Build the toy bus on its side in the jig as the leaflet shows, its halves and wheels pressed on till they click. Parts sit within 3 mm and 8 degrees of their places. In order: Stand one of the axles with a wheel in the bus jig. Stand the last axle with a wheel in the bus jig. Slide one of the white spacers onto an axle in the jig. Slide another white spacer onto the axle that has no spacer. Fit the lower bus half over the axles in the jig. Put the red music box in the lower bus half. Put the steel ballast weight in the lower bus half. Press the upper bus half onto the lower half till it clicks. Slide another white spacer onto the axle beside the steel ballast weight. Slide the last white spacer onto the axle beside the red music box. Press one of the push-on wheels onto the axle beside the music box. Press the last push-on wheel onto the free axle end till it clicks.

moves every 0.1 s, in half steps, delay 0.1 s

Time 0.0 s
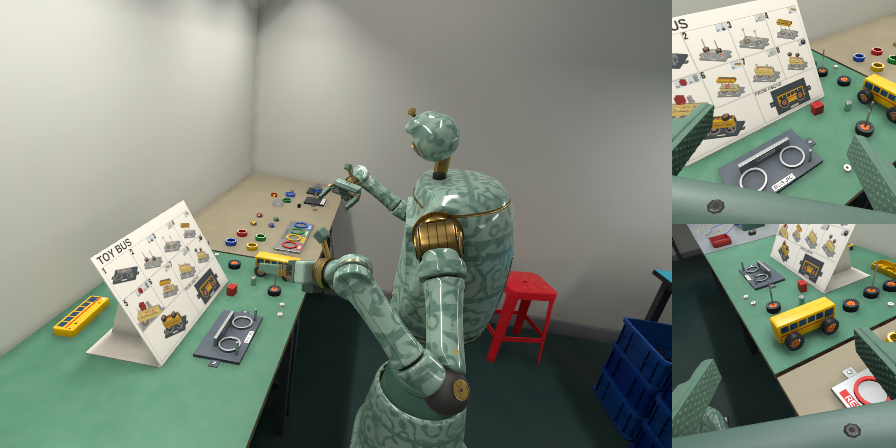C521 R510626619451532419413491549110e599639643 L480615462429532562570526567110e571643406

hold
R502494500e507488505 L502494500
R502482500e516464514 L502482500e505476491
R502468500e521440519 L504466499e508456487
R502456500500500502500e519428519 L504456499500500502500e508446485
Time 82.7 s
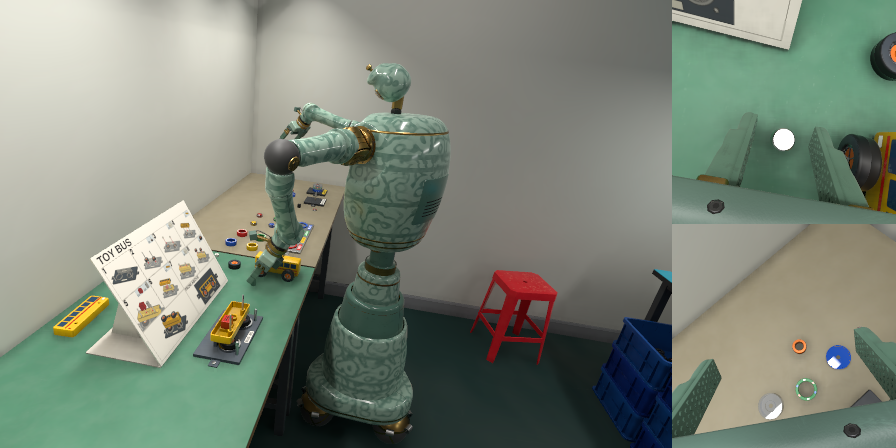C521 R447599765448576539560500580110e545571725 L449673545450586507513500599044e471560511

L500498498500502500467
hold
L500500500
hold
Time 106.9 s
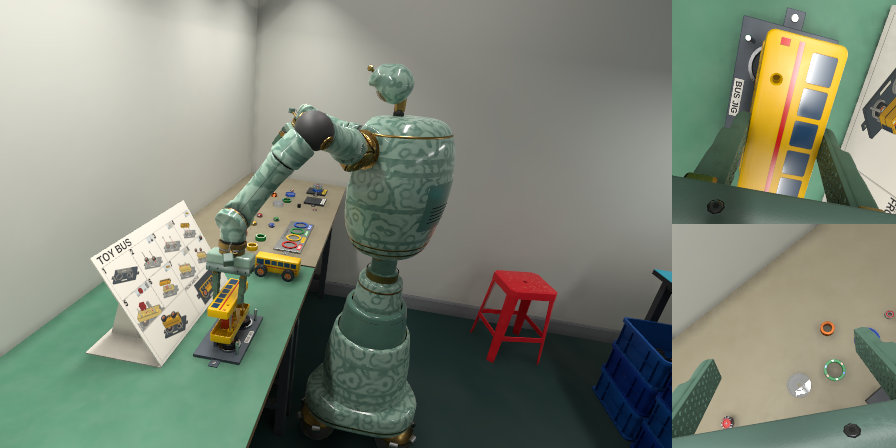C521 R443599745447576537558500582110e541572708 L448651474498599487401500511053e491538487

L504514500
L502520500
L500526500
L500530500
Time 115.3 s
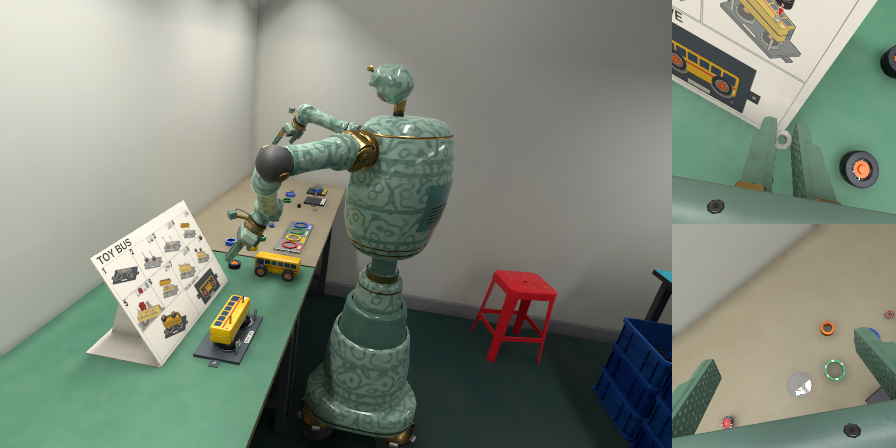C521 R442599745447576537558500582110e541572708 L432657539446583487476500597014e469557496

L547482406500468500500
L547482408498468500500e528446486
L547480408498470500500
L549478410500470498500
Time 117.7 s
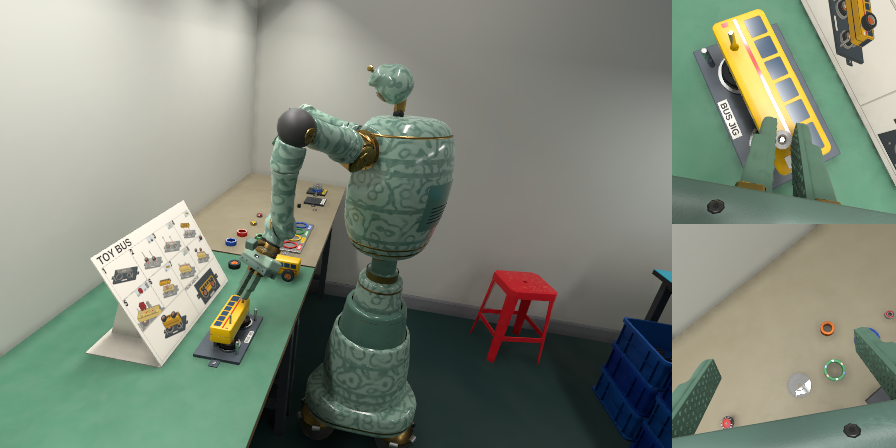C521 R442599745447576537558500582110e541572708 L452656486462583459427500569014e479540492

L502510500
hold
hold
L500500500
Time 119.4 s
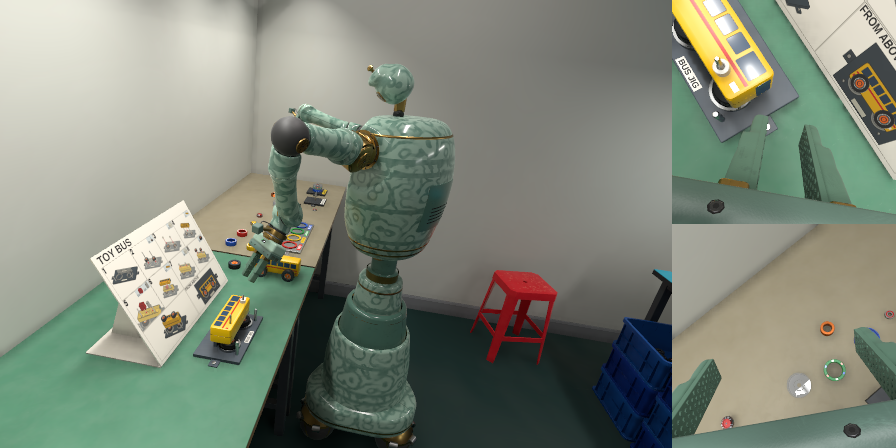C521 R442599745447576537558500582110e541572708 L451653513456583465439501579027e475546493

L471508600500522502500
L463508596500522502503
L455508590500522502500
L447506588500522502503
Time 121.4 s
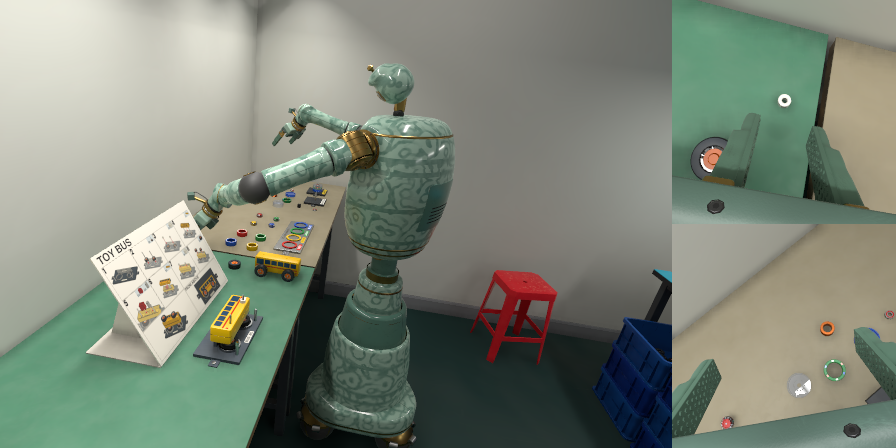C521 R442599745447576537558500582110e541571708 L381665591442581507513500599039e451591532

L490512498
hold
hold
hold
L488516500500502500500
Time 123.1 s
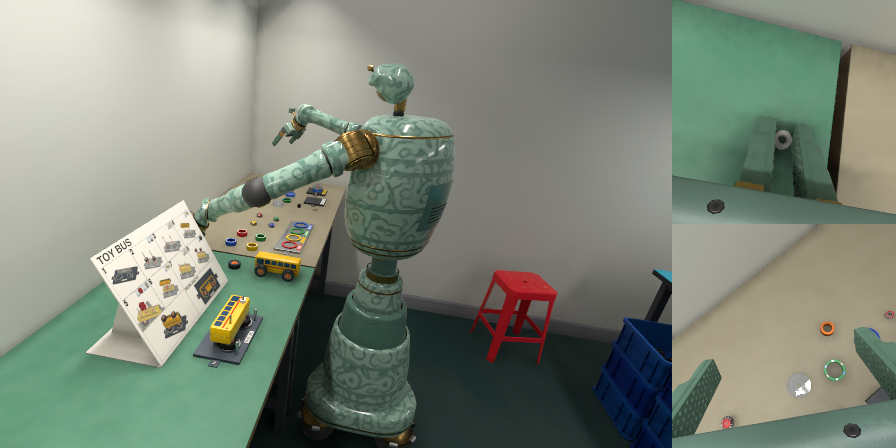C521 R442599745447576537558500582110e541571708 L370678592441580509514499599014e451598546

hold
L502498500500500500496
L502498500500500500504
L500500498
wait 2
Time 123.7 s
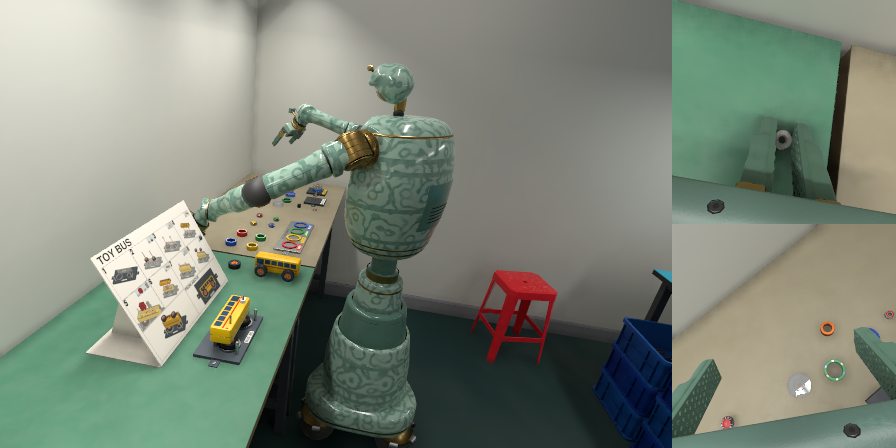C521 R442599745447576537558500582110e541571708 L370678592441580509514499599014e451598546

hold
L502476500
L502450500
L502428498
L506414494
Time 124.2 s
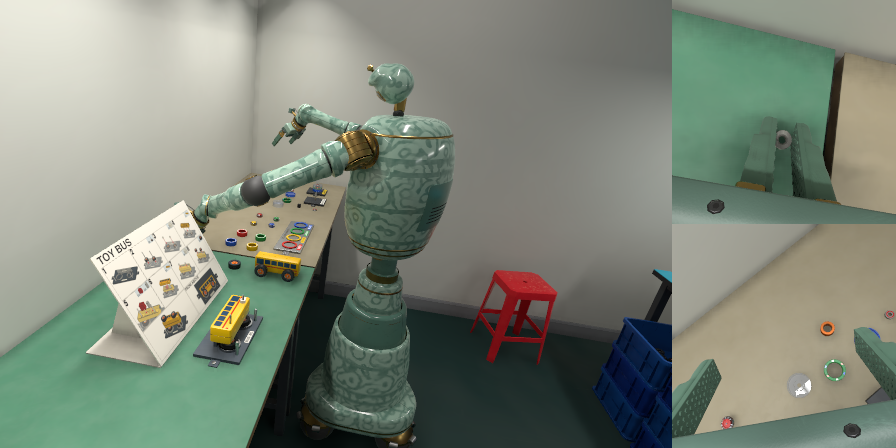C521 R442599745447576537558500582110e541571708 L370671592441580509514499599014e449594540

L528420480500492500500e496454442
L554438460500482498500
L574462443500476498500
L586484435500474500500
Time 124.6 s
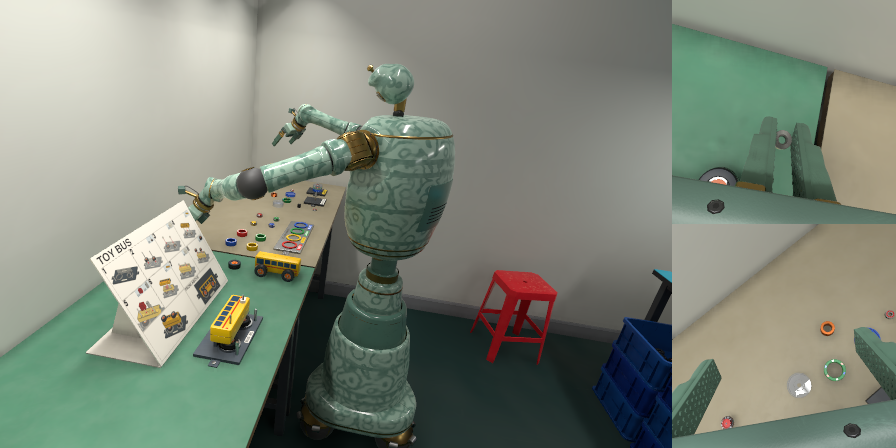C521 R442599745447576537558500582110e541572708 L378656586440580504505499600014e451585526

L590494433498472500500
L589494431498472498500
L589494431500472498500
L591496431500470498500
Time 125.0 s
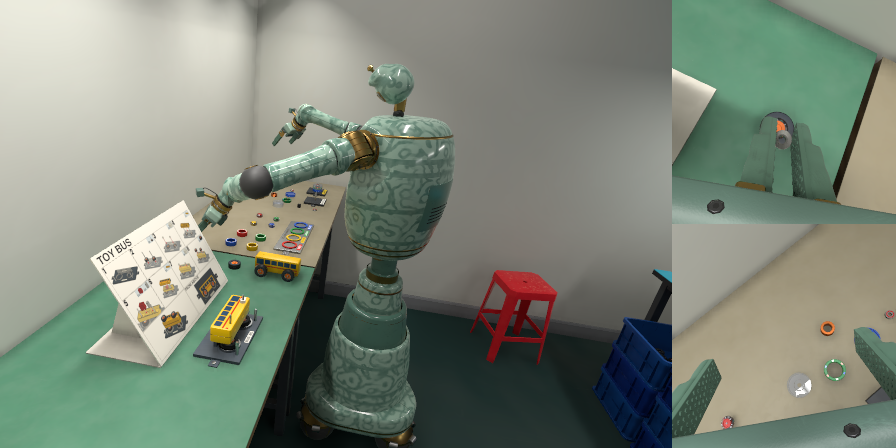C521 R442599745447576537558500582110e541572708 L398653571441580491485500599014e456579513

L591496431498470498500
L589494431498472498500
L587494429500470500500
L585494425500470500500
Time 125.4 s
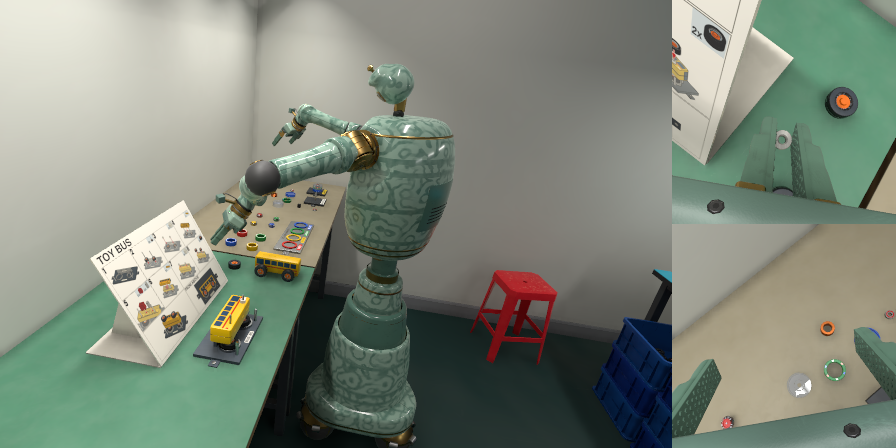C521 R442599745447576537558500582110e541572708 L418652556445580479464500593014e462572504

L577494417498470498500
L569494407498470498500
L555494400500470498500
L545494396500470498500
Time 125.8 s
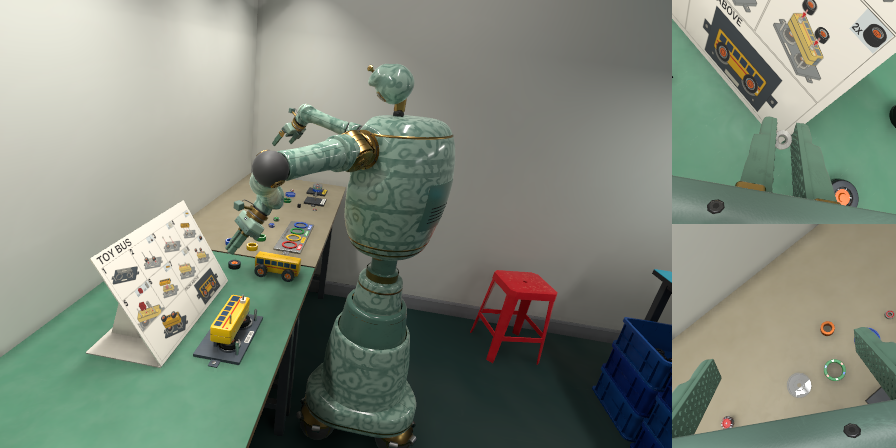C521 R442599745447576537558500582110e541572708 L434650538451580467444500583014e468561497

L535494392498470500500
L529494392498470500500e540444476
L529492392500472500500
L529492392500472500500
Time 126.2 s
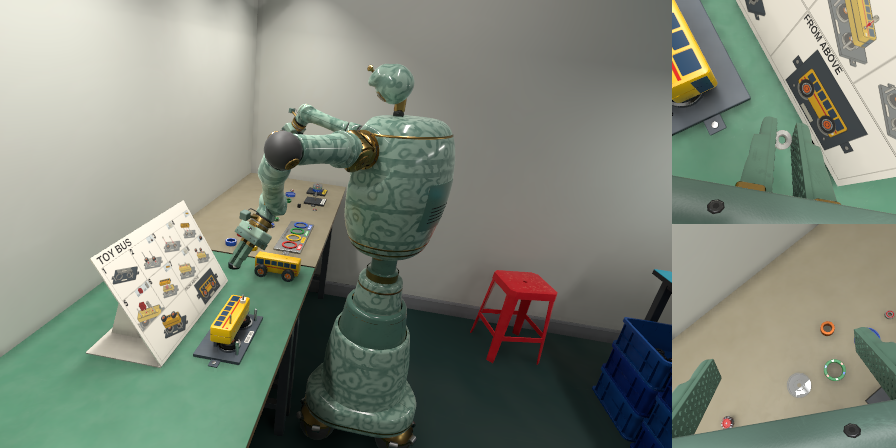C521 R442599745447576537558500582110e541572708 L441649514459580456427500568014e477548492

L529492392500472498500
L527492394500472498500
L527492394500472500500
L527492396498472500500
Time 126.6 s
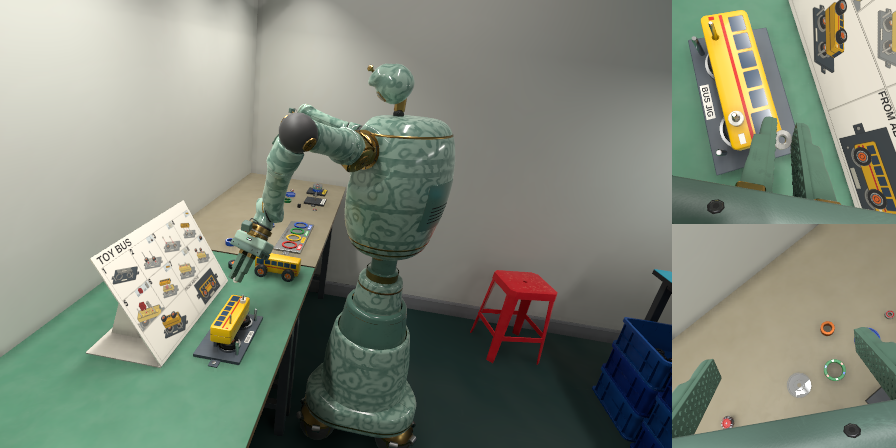C521 R442599745447576537558500582110e541572708 L447647490470580449414501551014e484537491

L525492404498474500500e520478498
L521496420500480500500e518486496
L514506448500488500500
L508516474500492500500
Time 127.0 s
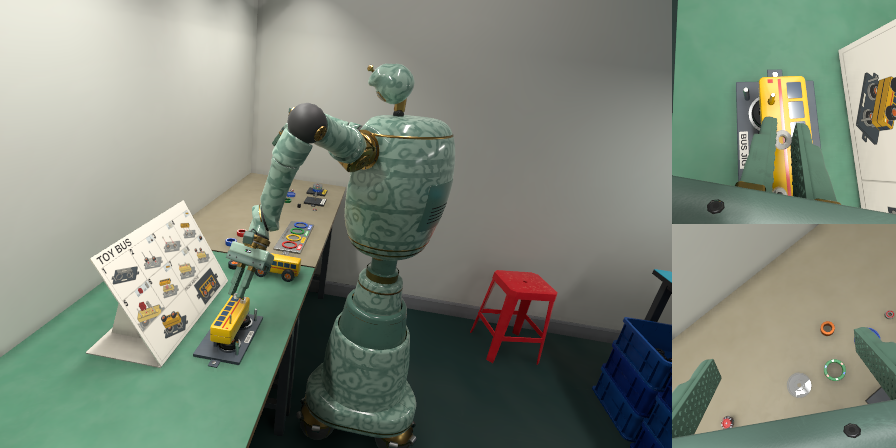C521 R443599745447576537558500582110e541571708 L452646470479580444406501535014e487534490

L504514492
hold
hold
hold
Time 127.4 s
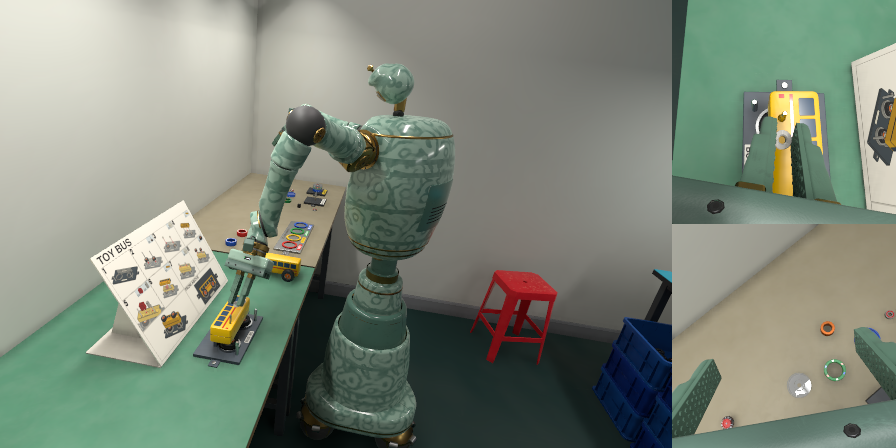C521 R442599745447576537558500582110e541572708 L453649468481580443406501533014e486536490

hold
L494502486
L490506472
L490510470
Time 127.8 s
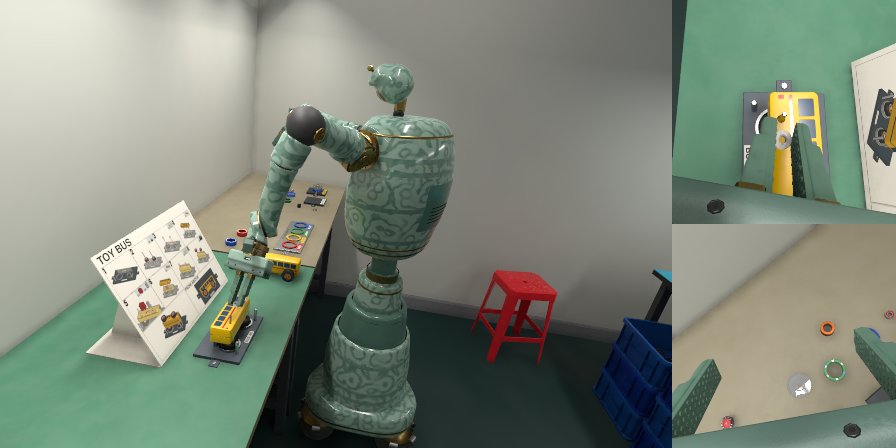C521 R442599745447576537558500582110e541572708 L452649466481580443406501533014e485536490

L492510476
L496510486
L500514496
L500518500
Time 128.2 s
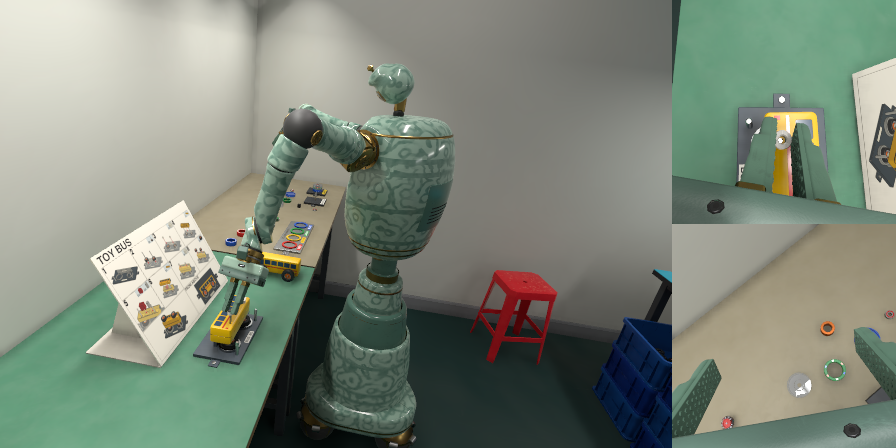C521 R442599745447576537558500582110e541572708 L450652462481580443406501533014e483539490

L500522502
L500522500
L502518500
L502510502
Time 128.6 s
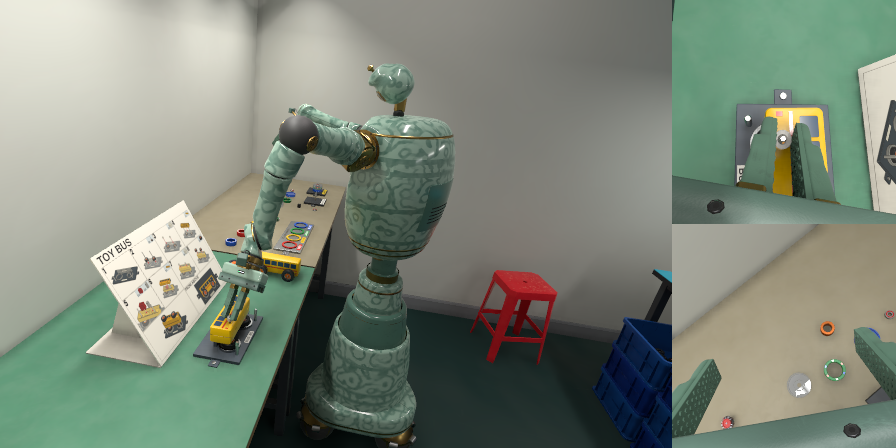C521 R442599745447576537558500582110e541572708 L450656462481580443406501533013e481543490

hold
hold
L500498498500500500514
hold
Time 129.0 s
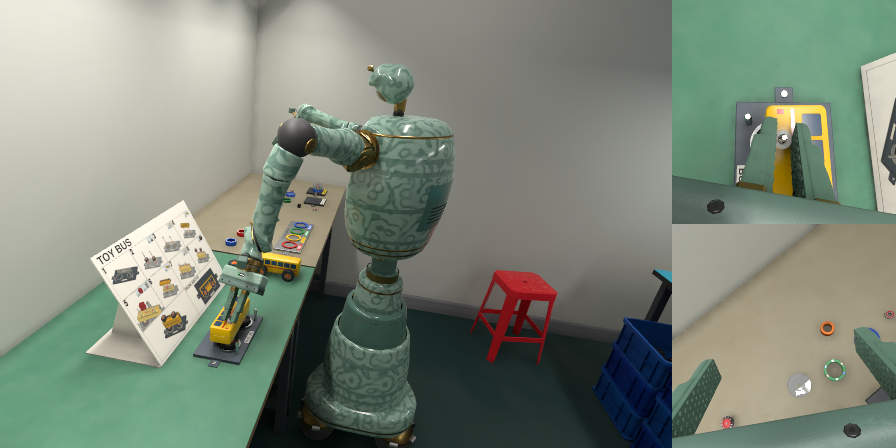C521 R442599745447576537558500582110e541572708 L450657462480580443406501533016e481543490

hold
hold
L502498502
L506484514
L510466524
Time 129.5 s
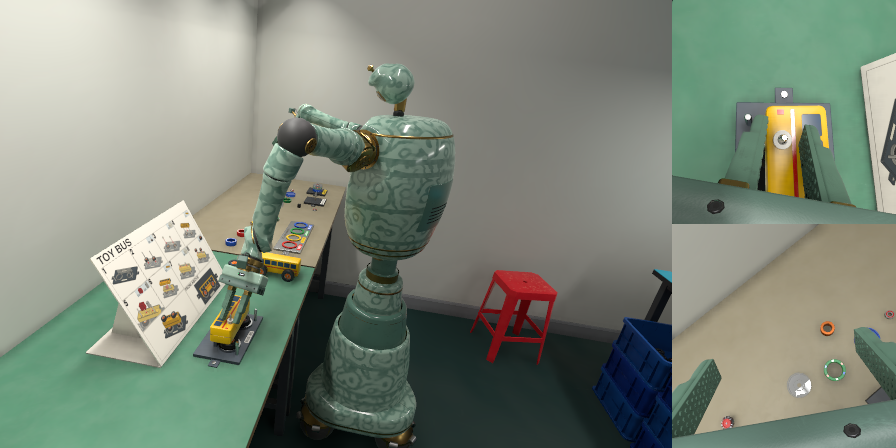C521 R442599745447576537558500582110e541572708 L451656463481580443406501533027e482542490

L510444526e532454498
L508424522
L506410512
L500402506500502500500
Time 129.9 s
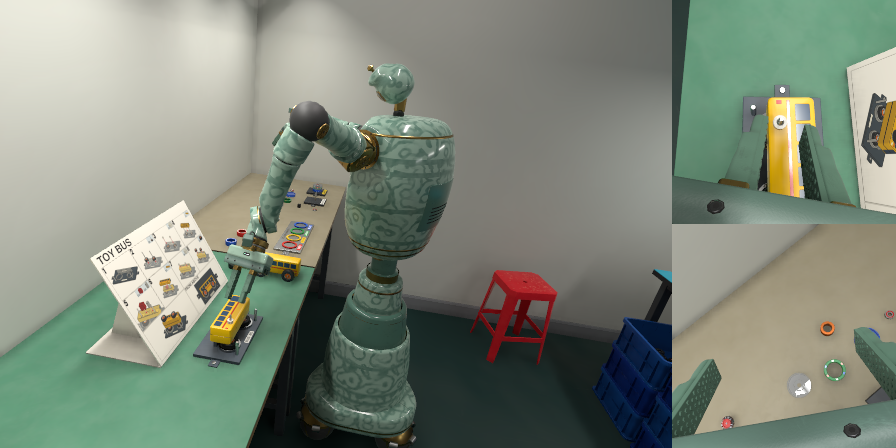C521 R442599745447576537558500582110e541572708 L452640468480580443406500533027e490529491

L492402516500506500500e542422528
L482412532500512498506e536432532
L468436558500522498500
L457464578502530500504
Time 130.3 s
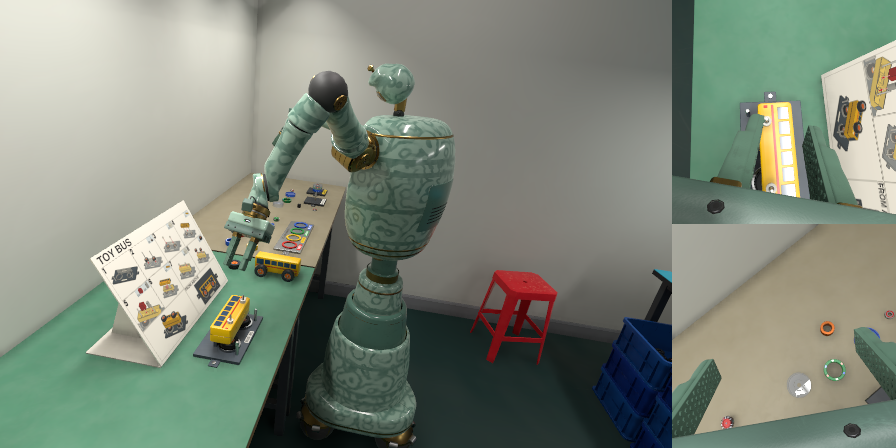C521 R443599745447576537558500582110e541572708 L448621476475580446409501542033e497514498

L451484588502534500500
L451496592502536500504e480510500
L451502594502538500500e476518494
L451502594502536500504e470520496
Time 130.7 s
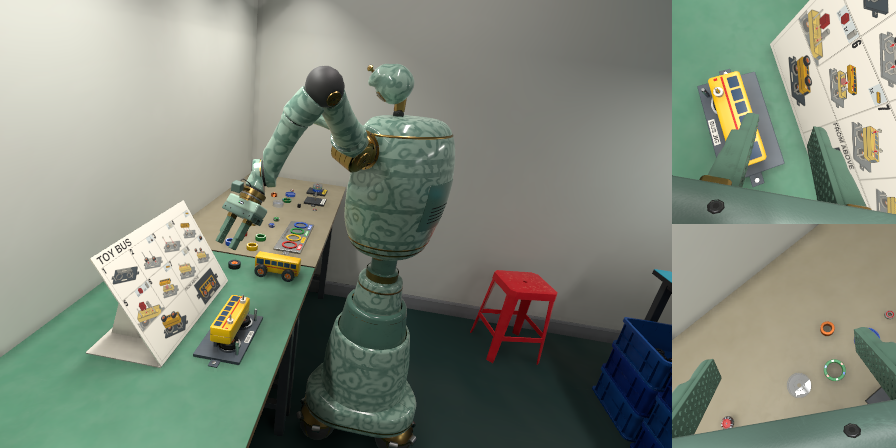C521 R442599745447576537558500582110e541572708 L437620496462581455424501565042e492515499

L451500594500536500500e466522500
L453500596500536500505e464524500
L453500596502536498500e462528500
L453500594502536498504e462532500
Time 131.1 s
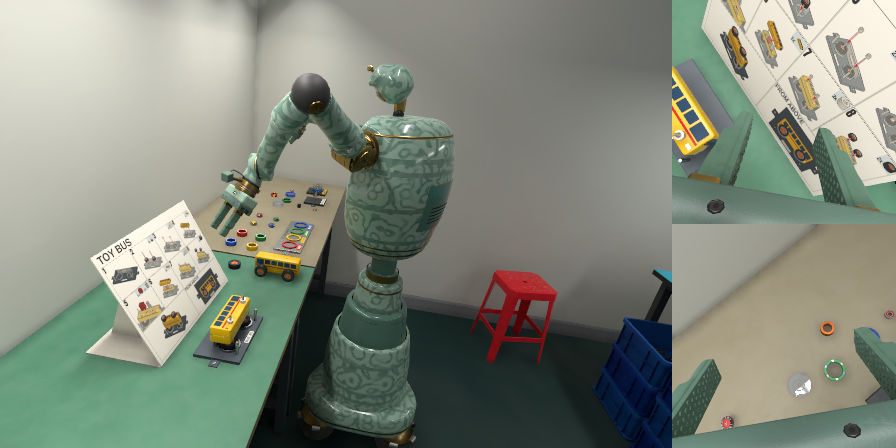C521 R442599745447576537558500582110e541571708 L426620518453582467445501583051e484520499

L453500594502536500500e460538500
L453500596502536500504e460544500
L453500596502536500500
L455500596502536500505
